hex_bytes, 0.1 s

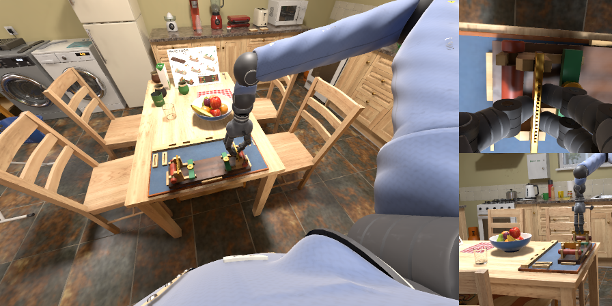R 32 538 485, -6 100 -1, -96 -6 -26, 2, tips 0 -12 177, 15 12 178, -15 12 178. Base. Camera 672, 0 76 65, 100 0 0

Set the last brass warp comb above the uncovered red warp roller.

7FF7FA82D800800800FFF800800800800800800800800800800800800
